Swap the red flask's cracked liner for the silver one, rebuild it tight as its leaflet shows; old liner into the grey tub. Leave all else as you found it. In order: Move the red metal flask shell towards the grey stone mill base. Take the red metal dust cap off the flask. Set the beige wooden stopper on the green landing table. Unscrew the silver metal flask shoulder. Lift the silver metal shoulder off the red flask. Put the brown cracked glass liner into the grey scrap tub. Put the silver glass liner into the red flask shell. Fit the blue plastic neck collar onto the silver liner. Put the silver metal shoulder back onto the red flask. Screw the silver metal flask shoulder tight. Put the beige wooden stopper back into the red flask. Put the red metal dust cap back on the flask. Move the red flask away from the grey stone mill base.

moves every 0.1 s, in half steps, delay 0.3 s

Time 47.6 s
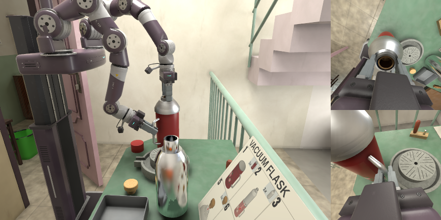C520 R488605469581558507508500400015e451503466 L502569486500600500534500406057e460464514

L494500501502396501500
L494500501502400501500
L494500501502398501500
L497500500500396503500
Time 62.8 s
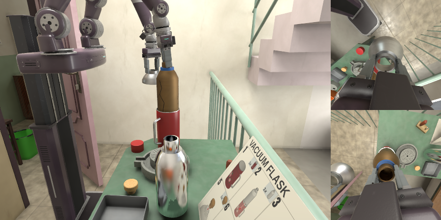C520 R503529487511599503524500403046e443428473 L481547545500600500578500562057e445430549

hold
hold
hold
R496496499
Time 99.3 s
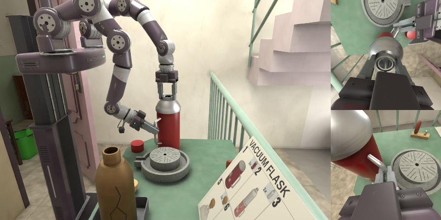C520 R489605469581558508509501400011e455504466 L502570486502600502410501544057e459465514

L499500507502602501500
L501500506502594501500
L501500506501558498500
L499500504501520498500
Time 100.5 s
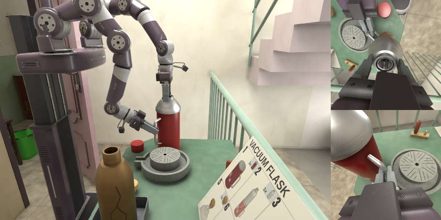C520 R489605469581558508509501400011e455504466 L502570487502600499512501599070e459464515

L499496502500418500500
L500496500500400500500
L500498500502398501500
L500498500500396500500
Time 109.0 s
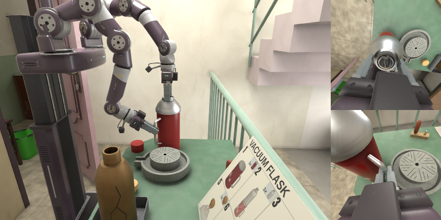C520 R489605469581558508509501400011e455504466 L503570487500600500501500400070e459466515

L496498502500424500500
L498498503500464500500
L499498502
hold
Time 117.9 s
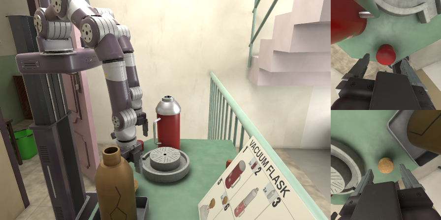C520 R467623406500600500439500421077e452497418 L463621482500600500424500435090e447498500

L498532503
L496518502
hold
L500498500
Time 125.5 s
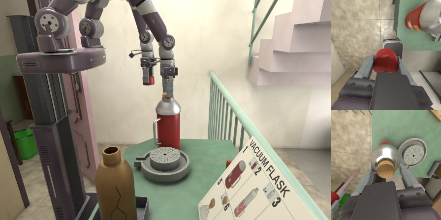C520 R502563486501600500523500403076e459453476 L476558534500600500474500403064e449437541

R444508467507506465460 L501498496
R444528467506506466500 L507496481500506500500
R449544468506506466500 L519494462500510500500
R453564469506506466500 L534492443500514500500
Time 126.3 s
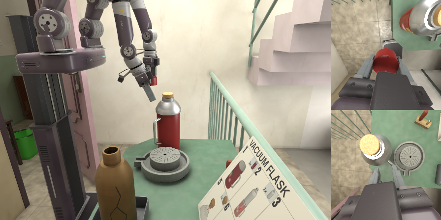C520 R484570476541591507516500401036e448447470 L482557525500600501466501406064e450438537

R485540496500526477500 L546488414497514500500
R488538499498530476500e484572553 L548488415498514499500e510516477
R490540503498532476500 L548490415498514499500
R493532502499532479500 L542496426498512499500
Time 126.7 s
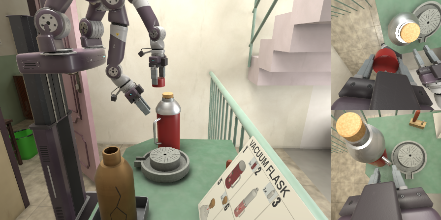C520 R479582473558581503505501400036e451465471 L492554505499600501453500412064e452443527

R494522501496530482500 L534502440498508499500
R494518501495532481500 L520514465
R496516502495534481500 L505524486
R495514504493534482500 L500516497
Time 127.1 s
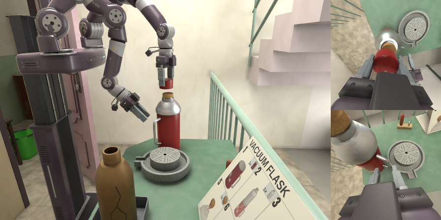C520 R478590472569571487482500402036e447480483 L502553488500600500445500416064e456452518

R495514504494530485500
R495510504496520492500
hold
hold
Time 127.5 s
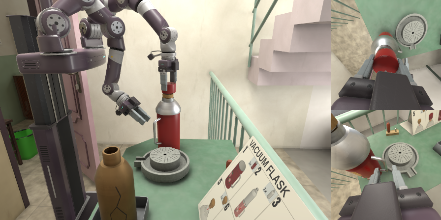C520 R477594472573560467458500409036e442489496 L504557484500600500445500417064e458458515

hold
L494506508
L489514514
L491518511
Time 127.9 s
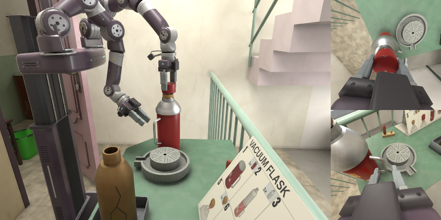C520 R477595472572558462453500412036e440492500 L504557484500600500445500417064e458458515

L494524505
L497526500
L498526499
L497526500
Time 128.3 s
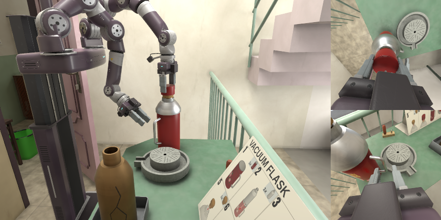C520 R477595473572558462453500412036e440492500 L503560486500600500445500417064e458458516

L497522500
L499512502
hold
hold
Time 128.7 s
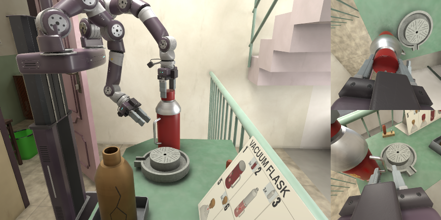C520 R477595472572559462453500412036e440492500 L503566486500600500445500417064e459463515

hold
L497506500
L497508500
L497512500
L497514500
hold
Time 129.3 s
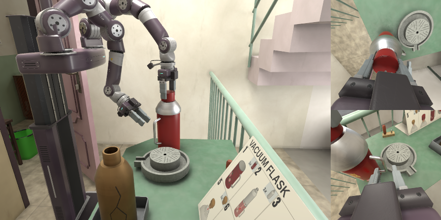C520 R477595472572558462453500412036e440492500 L503567486500600500445500417064e460464515

hold
L496508502
L496504502
L496498502
L496494502
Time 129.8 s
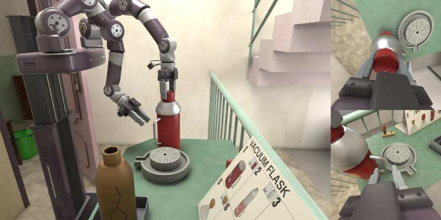C520 R477595473572558462453500412036e440492500 L503567486500600500445500417064e460464514

hold
L497494500
hold
hold
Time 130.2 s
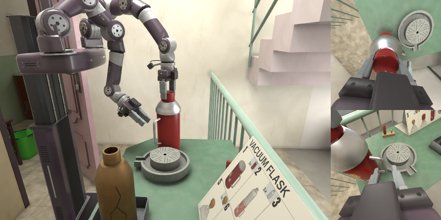C520 R477595472572559462453500412036e440492500 L503567486500600500445500417064e459464515

L497494500500500500526
hold
hold
hold
L499486502
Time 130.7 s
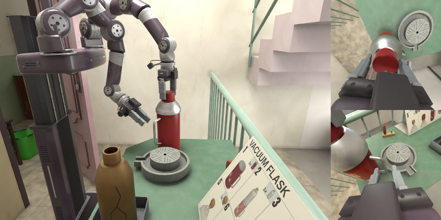C520 R477595472572558462453500412036e440492500 L503567486500600500445500417089e459463515

L499462502
L497442508500498500500
L491432521500496500500
L483438545500492500500
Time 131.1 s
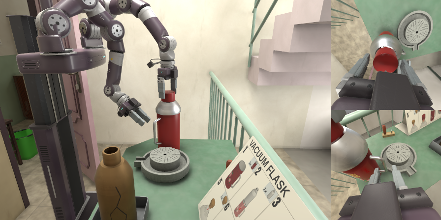C520 R477595472572558462453500412036e440492500 L503565486500600500445500417090e459462515

L474458573500488500500
L469474592502484501500
L468478597502482501500
L468478597502480501500
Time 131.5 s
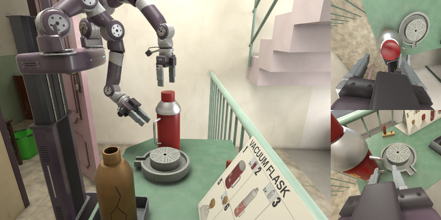C520 R477595472572558462453500412036e440492500 L501552493501600499448500414090e456451519

L467478596502480501500
R507506498 L465480597502478501500
R524520496 L465480597502476501500
R539530492500500497500 L468480594502476501500
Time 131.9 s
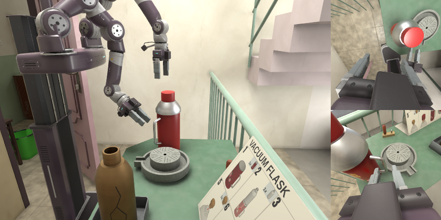C520 R477595473572558462453500412036e440492500 L494547514501600499461500408090e452439531

R542532485 L471482586502476501500
R540532481 L475484572503478502500
R533528480502498501500 L481488551503484502500
R524520486 L487494530502490501500
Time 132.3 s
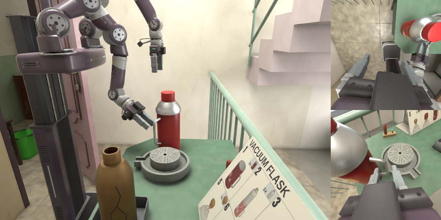C520 R483600471572557461453500412036e443497497 L488543535501600499477499403090e447431543

R509508492 L493496512
hold
hold
L497500500
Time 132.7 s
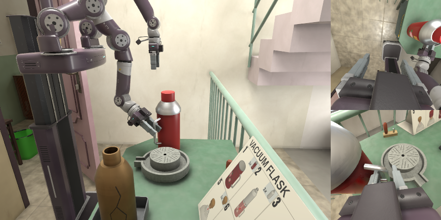C520 R490605467572558462454500411036e448503491 L485541545500600499488499401090e444428550

hold
R500500500500500500464
hold
R498498499
hold
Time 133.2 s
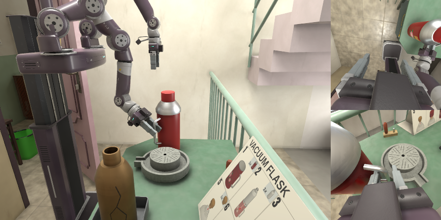C520 R490605467572558462454500411036e448503490 L485541545500600500488500401090e444428550

R499490502500500497500
R502478504496500495500
R502468504496500492500
R502464504497500490500
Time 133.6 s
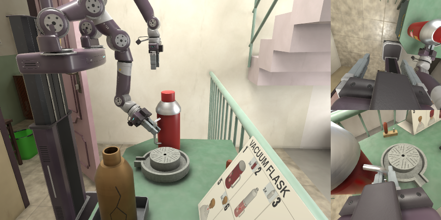C520 R490605467572558462454500411016e448503490 L485541545500600500488500401090e444428550

R502464504497500490500
R504462508500500487500
R502470507500500490500
hold
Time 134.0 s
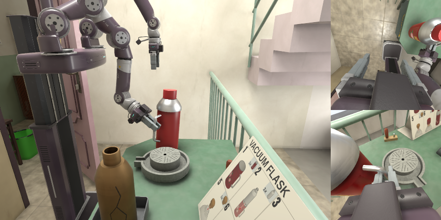C520 R491599468574554460454498411016e447500492 L485541545500600500488500401090e444428550

R499492502
R497494500506502495500
hold
R499496502506500495500
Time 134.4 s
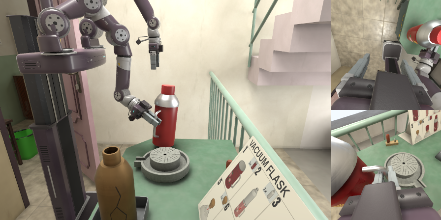C520 R492595469576550459454497411016e447497494 L485541545500600500488500401090e444428550

hold
hold
R520494497505498496500
R544494496505494496500
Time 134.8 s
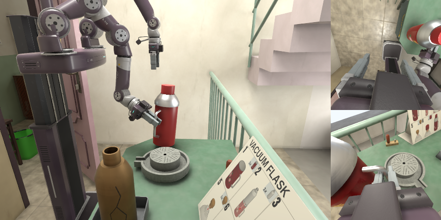C520 R492595469577549459453499411016e447498494 L485541545500600500488500401090e444428550

R556496496505494496500
R564496496505494496500
R566494496507492498500
R566492496508492496500
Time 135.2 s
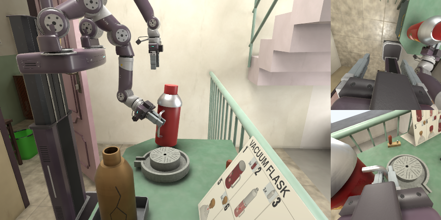C520 R498595468578549461456499410016e449498491 L485541545500600500488500401090e444428550

R565492495506492495500
R565492495505490496500
R565494495505490496500
R566494496505492496500
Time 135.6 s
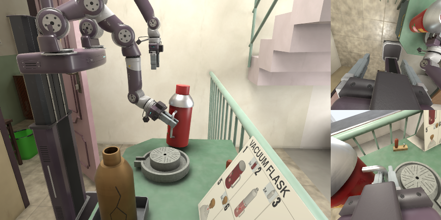C520 R513595467580549466461500408016e455498484 L485541545500600500488500401090e444428550

R566492496507492498500
R568492494508490496500
R566492493506490495500
R563492493505490496500
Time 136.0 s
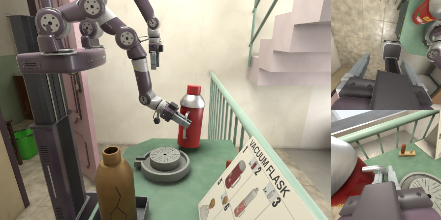C520 R528595465582549471467499406016e459501478 L485541545500600500488500401090e444428550

R566492493505490496500
R566492493507490498500
R566490493508490496500
R565490492506490495500
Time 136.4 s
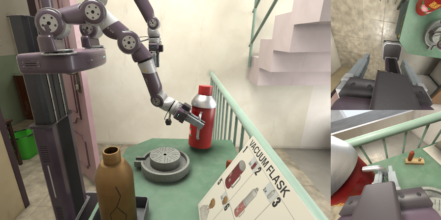C520 R543596463584549477474499403016e462505472 L485541545500600500488500401090e444428550

R555492494505492496500
R542490497505494496500
R523490500
hold
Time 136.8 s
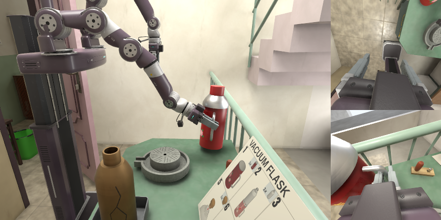C520 R558596460585549483481499402016e465512468 L485541545500600500488500401090e444428550

hold
hold
R499492502506498499500
hold
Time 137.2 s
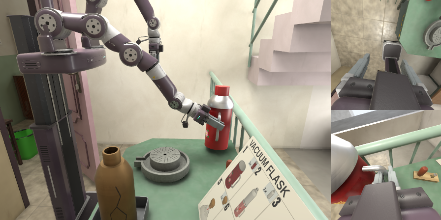C520 R562596460586549485483500402016e465516466 L485541545500600500488500401090e444428550

R499498502
R496508502
R496514502
R497514500
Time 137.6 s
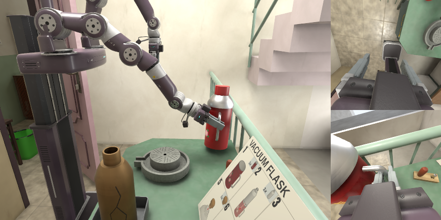C520 R563596460586549486484500401016e465516466 L485541545500600500488500401090e444428550

R496512499
R492510494
R491510493
R489512489
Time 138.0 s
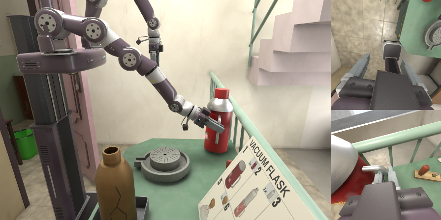C520 R562600460586550485483500401016e464520465 L485541545500600500488500401090e444428550

R487514487
R487514487
R492510491
R495504496500500500500
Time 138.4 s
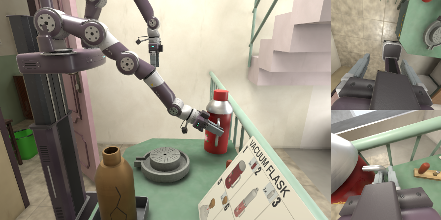C520 R561602457586549487484502401016e462524464 L485541545500600500488500401090e444428550

hold
hold
hold
R494504501496500502515
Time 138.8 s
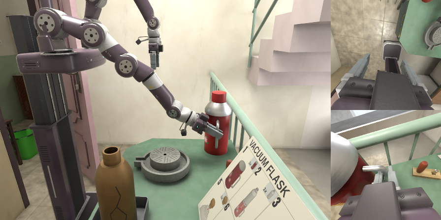C520 R560604456586549487484502401016e461527463 L485541545500600500488500401090e444428550

hold
hold
hold
R487492500e499488502 Le503502500
R468480503
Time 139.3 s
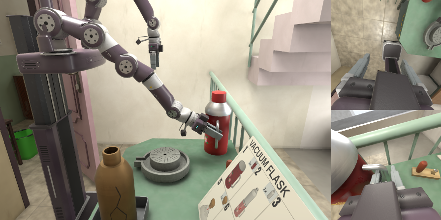C520 R560605456586549486484500401031e461527463 L485541545500600500488500401090e444428550

R452468503
R443464502
R438458498
R429448493
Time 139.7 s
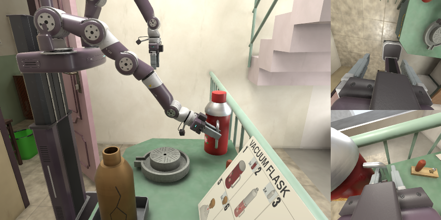C520 R557603456586549486484500401031e462522463 L485541545500600500488500401090e444428550

R423442491
R422440490
R422438490
R423440491e461432498 Le502504501
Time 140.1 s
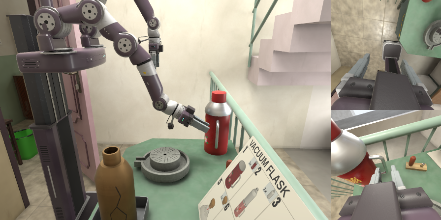C520 R543594456586549486484501401031e461504464 L485541545500600500488500401090e444428550

R431448492498502499500
R448460492
R468476496
R487490497
